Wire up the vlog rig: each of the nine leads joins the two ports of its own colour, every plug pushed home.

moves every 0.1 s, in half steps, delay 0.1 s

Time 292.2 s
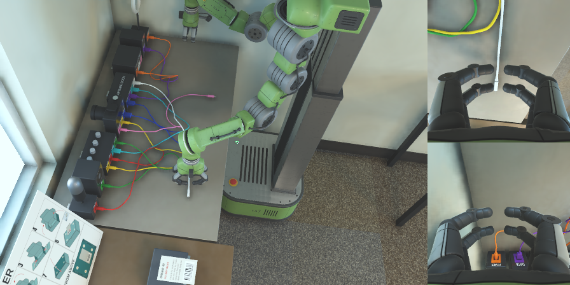C555 R494816610500600500489500401017t518483631i518517630m482517631r482484631e564778590 L501826432500600501600500505012t518514630i518486631m482485631r482514631e561780478

L498504496512510501500t500501500i500501499m500501499r500499499
L501512497509508500500t500496497i500509495m500508495r500492495
L502518499504504500500t500499500i500501500m500501500r500499500
L502522499t500497499i500505498m500505498r500495498
L501522502t500493496i500511494m500511494r500489494
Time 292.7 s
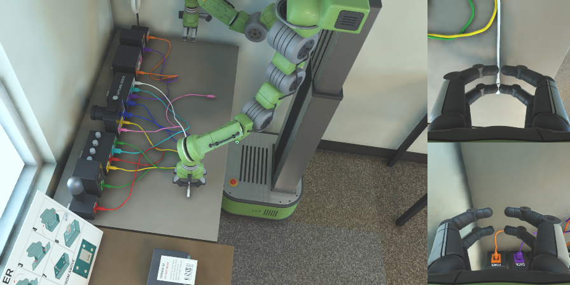C555 R494816610500600500489500401017t518483631i518517630m482517631r482484631e564778590 L500829432500600508600500499002t518510629i518492629m482492629r482508629e558780475

L503516501t500500502i500498502m500498502r500502502
L502510499t500502502i500495503
L506508499t500502502
L509508500
L513506501
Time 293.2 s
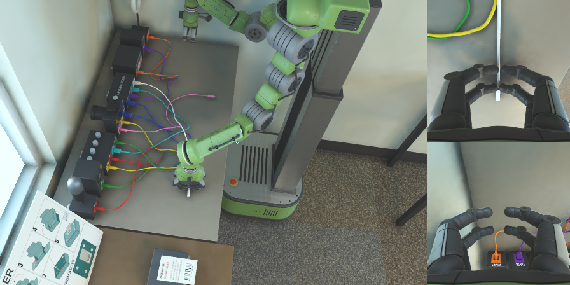C555 R494816610500600500489500401017t518483631i518517630m482517631r482484631e564778590 L501833431500600508600500499003t518510630i518491630m482490631r482509631e559780476

L513502501
L513500501
L512500501
L512502501
L511502500
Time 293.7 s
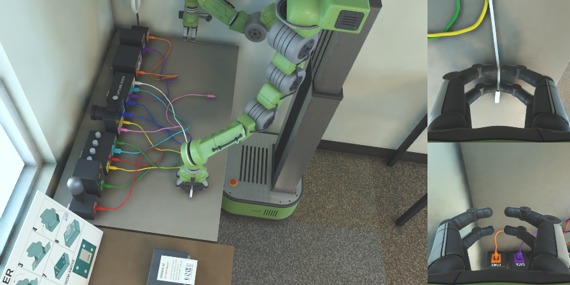C555 R494816610500600500489500401017t518483631i518517630m482517631r482484631e564778590 L503834431500600508600500499003t518510630i518490630m482490631r482509631e561781477

L513502499
L513500499
L512500501
L512502501
L512502501
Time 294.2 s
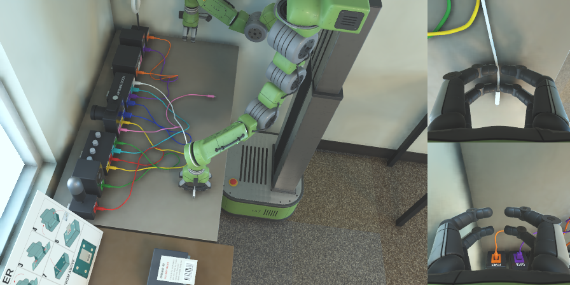C555 R494816610500600500489500401017t518483631i518517630m482517631r482484631e564778590 L506834431500600508600500499003t518510630i518490630m482490631r482510631e563781478

L513502501
L513504499
L511504500
L509504500r500501500
L507504501502500499500
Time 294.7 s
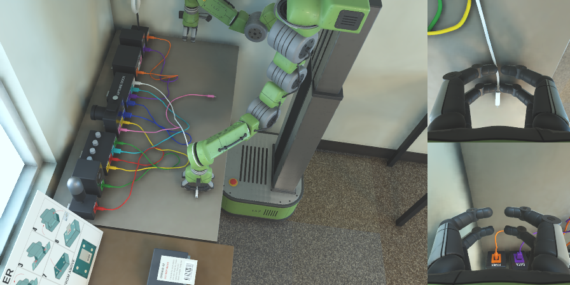C555 R494816611500600500489500401017t518483631i518517630m482517631r482484631e564778590 L508835431500600508600500499004t518510630i518490630m482490630r482509630e564781479

L504504500
hold
L503504501500500500500t500497500i500503500r500498500
L501506497494500501500t500495500i500505500r500496500
L502506495489500500500
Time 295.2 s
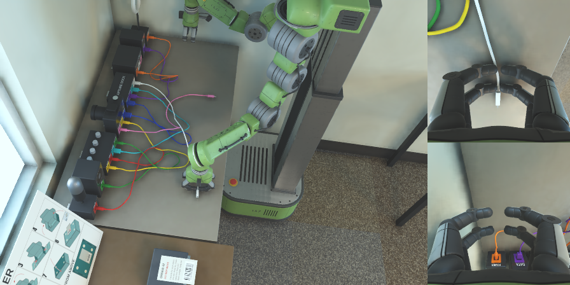C555 R494816611500600500489500401017t518483631i518517630m482517631r482484631e564778590 L508835431500600508600500499001t518509630i518491630m482490630r482509630e564781479

Lt500496501i500504501m500499501r500501501
Lt500496500i500504501
Lt500495500i500504501
L502504499t500499498i500501500m500501499r500498499
L502500499t500490492i500514491m500515491r500484491
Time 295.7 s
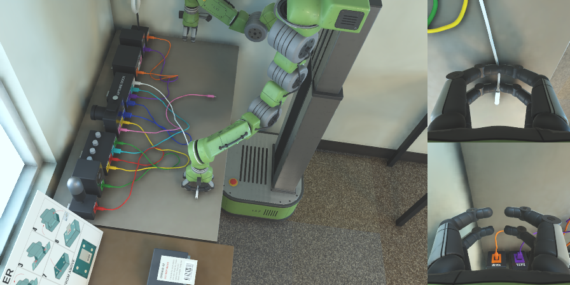C555 R494816611500600500489500401017t518483631i518517630m482517631r482484631e564778590 L508834431499600504600501499000t518505632i518494631m482489631r482510631e565782480

L502494499497500499500t500482484i500525480m500526480r500474480
L502480499496500500500t500477479i500530472m500531473r500470472
L502470499494500501500t500479482i500527476m500527477r500473477
L502472499t500481484i500525479m500525481r500475480
L503482503t500484487i500523483m500522485r500478484
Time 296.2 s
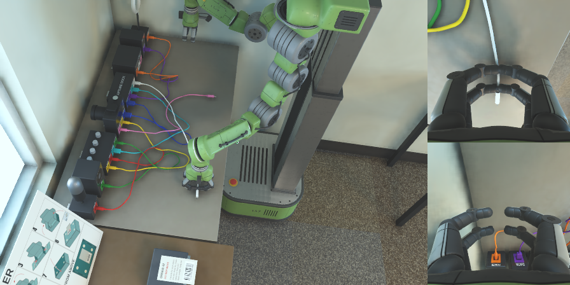C555 R494816610500600500489500401017t518483631i518517630m482517631r482484631e564778590 L508831430500600501600500499000t518504631i518494630m482492629r482506629e565781480

L501490502t500486489i500520486m500519488r500481487
Lt500488491i500516489m500516490r500485490
Lt500491493i500513492m500512493r500488493
Lt500493495i500509495m500508495r500492495
Lt500496497i500505498m500505498r500495498
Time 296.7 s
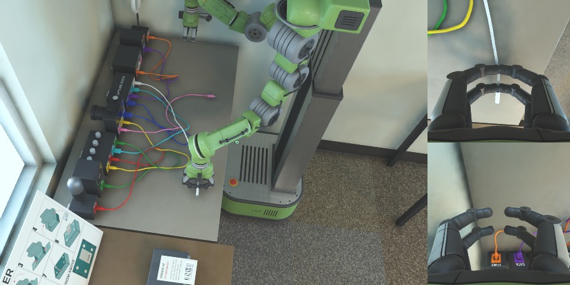C555 R494816610500600500489500401017t518483631i518517630m482517631r482484631e564778590 L508829430500600500600500499000t518505631i518494630m482492630r482507630e565781480

Lt500495497i500506497m500505497r500495497
Lt500495497i500506497
L503500501m500505497
Lr500495497
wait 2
L501496502t500496496i500505497
L500494500t500503498i500498499m500498499r500502499
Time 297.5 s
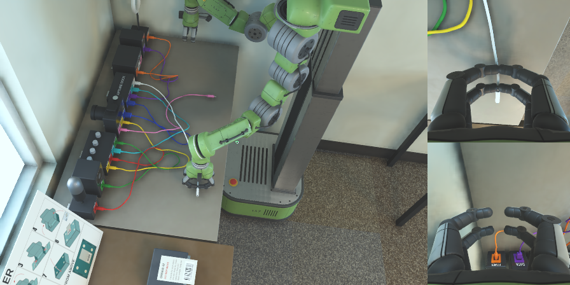C555 R494816610500600500489500401017t518483631i518517630m482517631r482484631e564778590 L508829431500600501600500499000t518505632i518494630m482491630r482507631e565781480

L502492499t500514500i500486500m500488500r500514500
L502490499t500521500i500479500m500482500r500520500
L503492501t500519501i500481501m500483501r500518501
L501492502
L503490501497500499500m500496500
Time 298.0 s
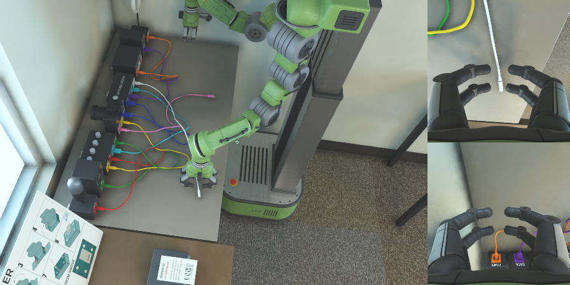C555 R494816610500600500489500401017t518483631i518517630m482517631r482484631e564778590 L508828431500600501600500499035t518527632i518475630m482474631r482525631e565780480

L502484499t500501500
L501486502t500499499
L501488502t500499499
hold
hold
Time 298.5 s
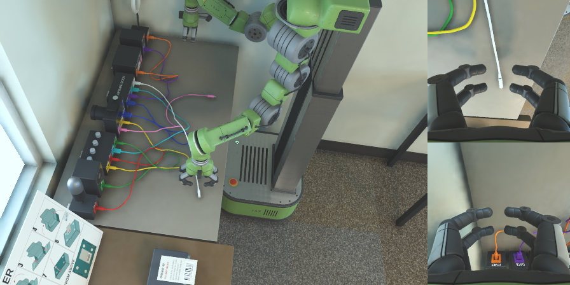C555 R494816610500600500489500401017t518483631i518517630m482517631r482484631e564778590 L508825431500600499600500499039t518528631i518472630m482472631r482528631e565780480

hold
Lt500495500i500505500m500505500r500495500
L502498499503498501500
L503498501504494500500i500505500m500505500r500495500
L503498501504492500500t500498500i500505500m500505500r500495500
L503498501504492500500t500498500i500505500m500505500r500495500
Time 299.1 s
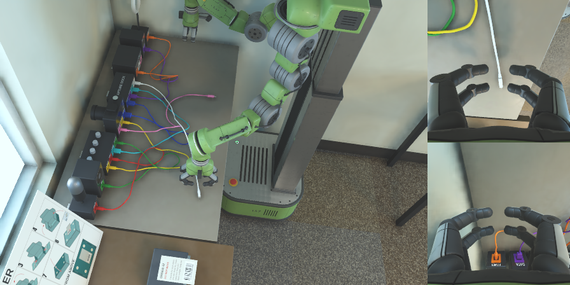C555 R494816610500600500489500401017t518483631i518517630m482517631r482484631e564778590 L508824431500600501600500501030t518523631i518477630m482477631r482523631e564780480

L503498501504492500500t500498500i500505500m500505500r500495500
L503498501504492500500t500497500i500505500m500505500r500495500
L501498502504492500500t500496500i500505500m500505500r500495500
L501498502504492500500t500496500i500505500m500505500r500495500
L503498501505492502500t500496500i500505500m500505500r500495500
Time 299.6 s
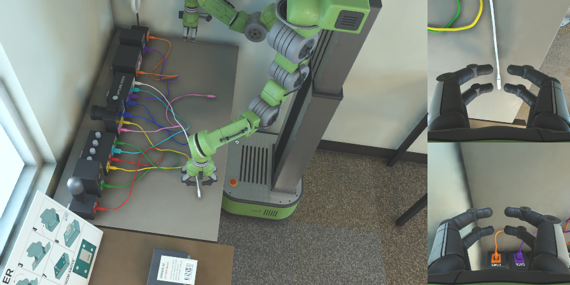C555 R494816610500600500489500401017t518483631i518517630m482517631r482484631e564778590 L508824431500600505600500508018t518519631i518485630m482485631r482515631e564779479

L503502501505494502500t500496500i500505500m500505500r500495500
L503506501504494500500t500496500
L501514502t500495500
L501522502t500495500
L503530501t500497498i500505497m500505497r500495497
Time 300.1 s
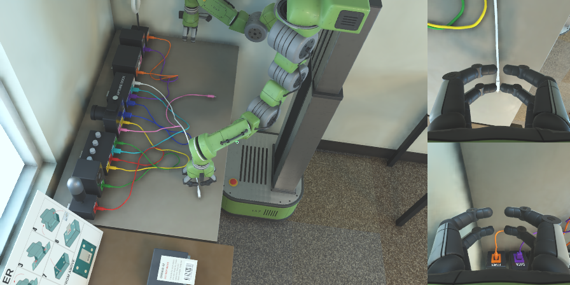C555 R494816610500600500489500401017t518483631i518517630m482517631r482484631e564778590 L508826432499600509599500513006t518512631i518490630m482490631r482510631e563780478

L502530499501498502500t500499500i500500501m500499500r500500499
L502522499i500499500m500499500r500501500
L500514500i500498501
L498510501m500499501
L494508501
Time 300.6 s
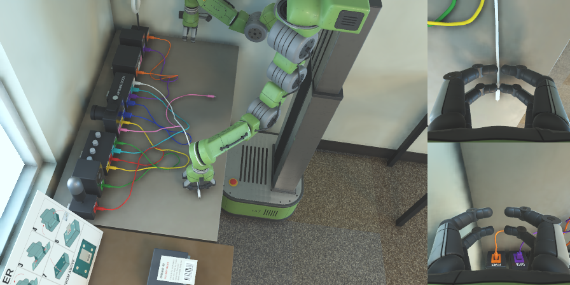C555 R494816610500600500489500401017t518483631i518517630m482517631r482484631e564778590 L508833431499600509599500514004t518511631i518491630m482490630r482510630e564781479

L491506500
L491504500
L493502499
L493500499
L490500498
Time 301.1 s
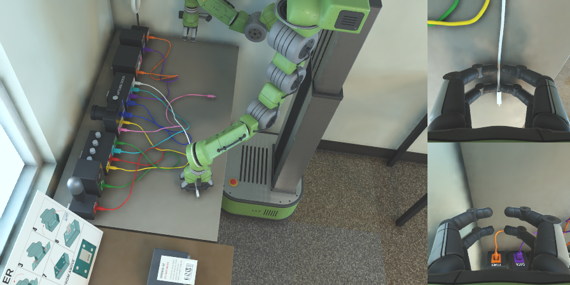C555 R494816610500600500489500401017t518483631i518517630m482517631r482484631e564778590 L506834431499600509599500514004t518511631i518491630m482490631r482510630e563781478

L490500498
L491500500r500500501
L491502500
L491502500
L491500500
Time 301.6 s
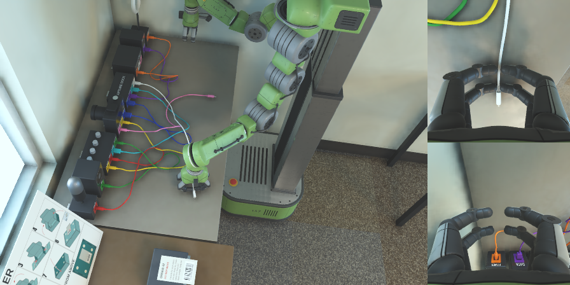C555 R494816610500600500489500401017t518483631i518517630m482517631r482484631e564778590 L503834431499600509599500514004t518511631i518491630m482490631r482510631e561781476

L491502500
L493502499
L493504499
L493506499
L496506500
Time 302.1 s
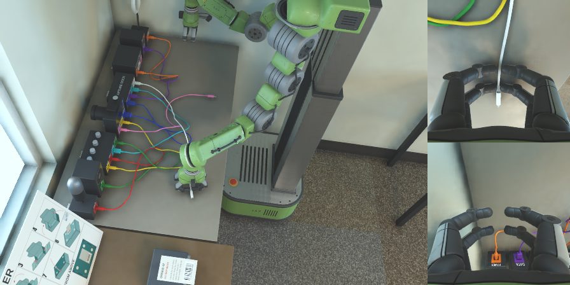C555 R494816611500600500489500401017t518483631i518517630m482517631r482484631e564778590 L501835430499600509599500514004t518511631i518491630m482490630r482510630e559781475

hold
hold
L501506497496502500500t500494500i500505501r500500501
L502506495490502498500
Li500505500
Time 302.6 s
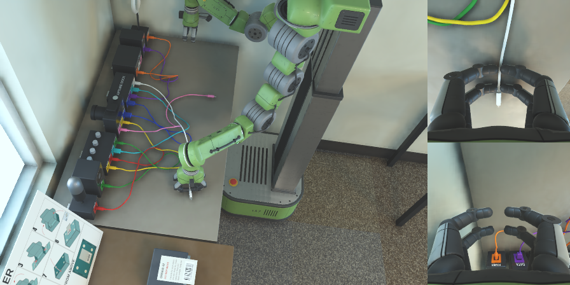C555 R494816611500600500489500401017t518483631i518517630m482517631r482484631e564778590 L500835430499600505599500514000t518507631i518493631m482491630r482510630e559781476

L503504497497500499500t500495499i500506499
Lt500495496i500508495m500506497r500494497
Lt500487489i500521484m500519487r500481487
L504500498t500479482i500530472m500529476r500472476
L504492498498500501500t500477480i500532469m500529474r500471474
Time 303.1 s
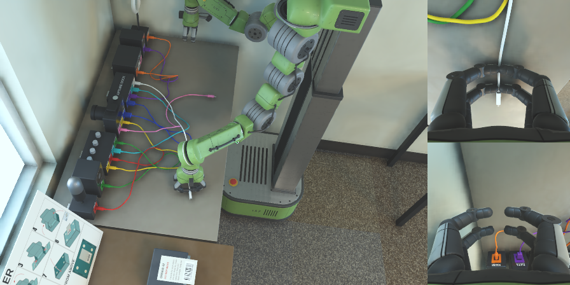C555 R494816611500600500489500401017t518483631i518517630m482517631r482484631e564778590 L500835430500600504599500514000t519506631i518493631m482493629r482508628e559781476

L504480498496500500500t500478481i500532470m500528476r500473477
L503470501496500500500t500480483i500530474m500525480r500475481
L501472502496500500500t500482486i500527478m500523483r500478484
L501480502t500485488i500524482m500520487r500481488
Lt500487490i500521485m500517489r500484490
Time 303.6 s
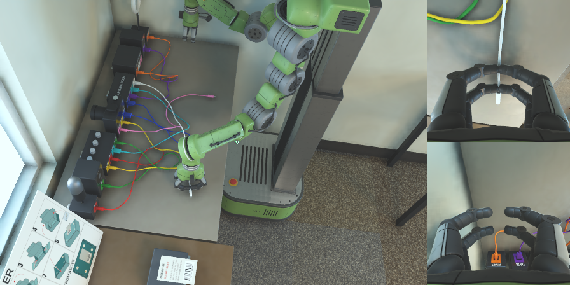C555 R494816610500600500489500401017t518483631i518517630m482517631r482484631e564778590 L500830429500600501599500514000t519506631i518493631m482493629r482507629e560781477

Lt500489492i500518488m500513492r500487493
Lt500492494i500514491m500510494r500491495
Lt500494496i500510495m500506497r500495498
Lt500495497i500508496m500504498r500497499
L502500499r500496498
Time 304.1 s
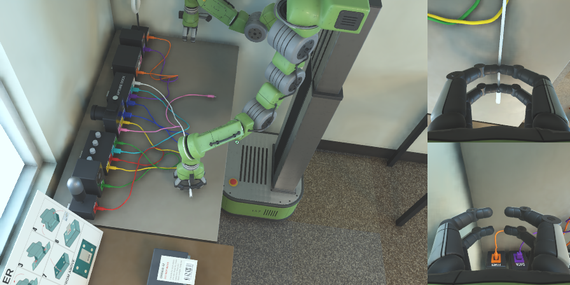C555 R494816610500600500489500401017t518483631i518517630m482517631r482484631e564778590 L500829429500600501599500514000t519506632i518493632m482493630r482508630e560781476

L502504499
L503512501
L503520501
L501520502
L500516500
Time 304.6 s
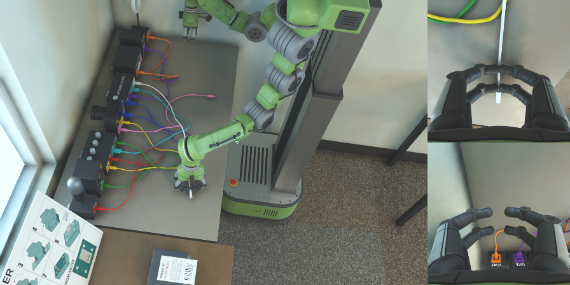C555 R494816610500600500489500401017t518483631i518517630m482517631r482484631e564778590 L501833429500600501599500514000t519507632i518493632m482492630r482508630e560781477

hold
L502502499
L503500501
L503500501
hold
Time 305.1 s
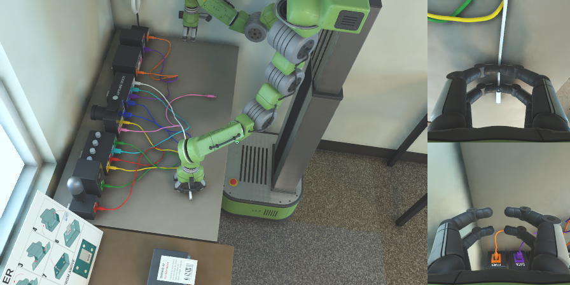C555 R494816610500600500489500401017t518483631i518517630m482517631r482484631e564778590 L500834429500600501599500514000t519507632i518493632m482492630r482508630e560781477

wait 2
Lt500497497i500506496m500503498r500498498
Lt500504498i500497497m500496499r500504499
Lt500511500i500489499m500490500r500510501
Lt500513501i500487500m500488501r500511501
Lt500509500m500491501
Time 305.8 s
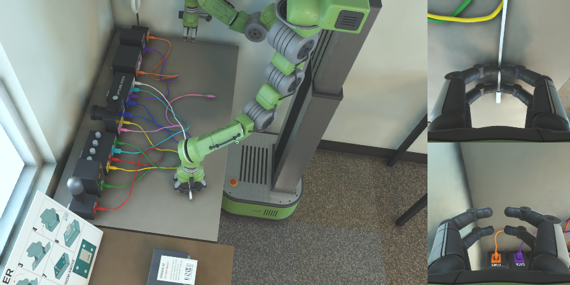C555 R494816610500600500489500401017t518483631i518517630m482517631r482484631e564778590 L500834429500600501599500514009t519513631i518488630m482487630r482514630e560781477

hold
hold
hold
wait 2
L503496501
hold
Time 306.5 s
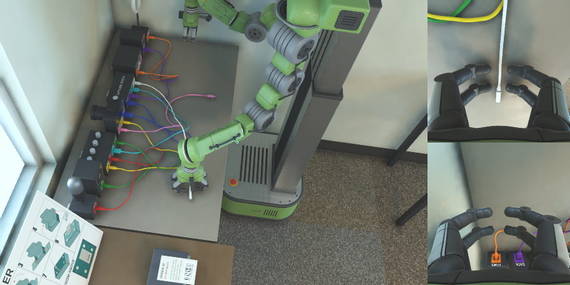C555 R494816610500600500489500401017t518483631i518517630m482517631r482484631e564778590 L500834429500600501599500514023t519520630i518480631m482480631r482520631e560781477

L502494499
hold
L500494496
L502494490
L503490483
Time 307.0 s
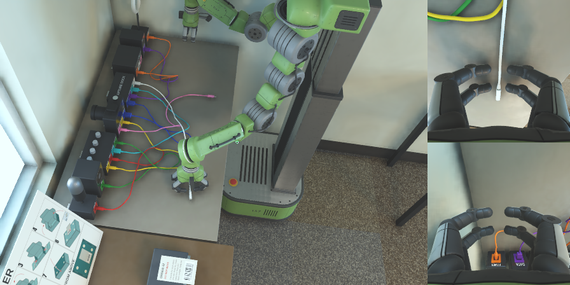C555 R494816610500600500489500401017t518483631i518517630m482517631r482484631e564778590 L500833429500600501599500514023t519520630i518480631m482480631r482520631e560781477

L506490480
L506490480
L504492485
L502494490
hold
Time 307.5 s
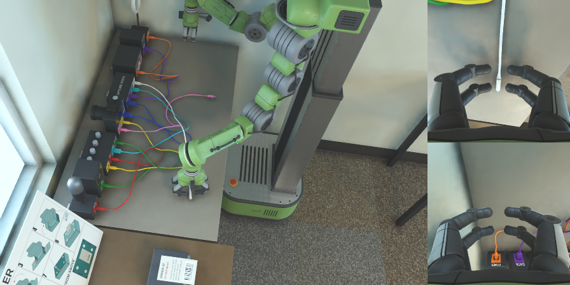C555 R494816610500600500489500401017t518483631i518517630m482517631r482484631e564778590 L501831424500600501599500514023t519520630i518480631m482480631r482520631e558780474

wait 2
L503500501
L505504502
L510504502
L517504503
L523500503
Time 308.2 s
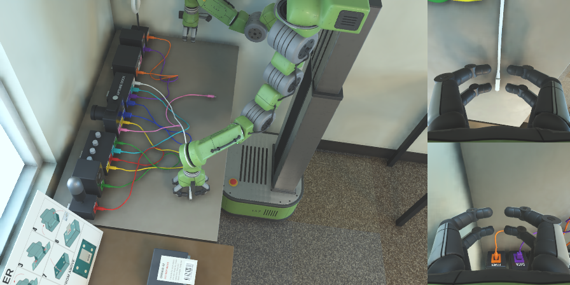C555 R494816610500600500489500401017t518483631i518517630m482517631r482484631e564778590 L502832424500600501599500514023t519520630i518480631m482480631r482520631e559781475

L526500504
L521498504
L514500502
hold
hold
